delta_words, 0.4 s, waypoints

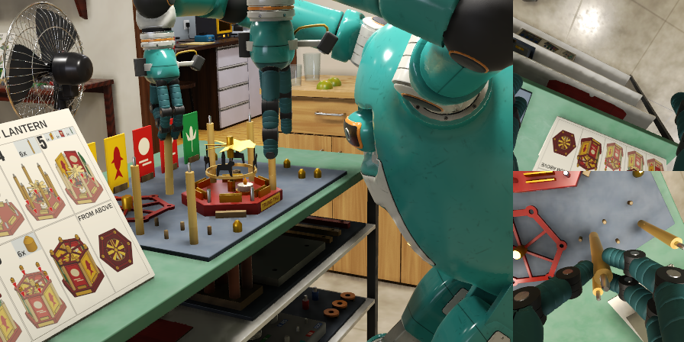R -173 249 1251, 3 100 -5, 47 -6 -88, 4, tips 0 -12 145, 12 11 147, -12 7 146. L 17 190 903, 0 100 -1, -9 -1 -100, 126, tips 0 75 145, 12 -74 147, -12 -74 147. Base. Camera 445, -1 26 97, 100 4 0

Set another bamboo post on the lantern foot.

R right 14 up 8 away 96 cw 7 close 4t500506497i500494497m500497498 L right 0 tipaway 0 B500500500
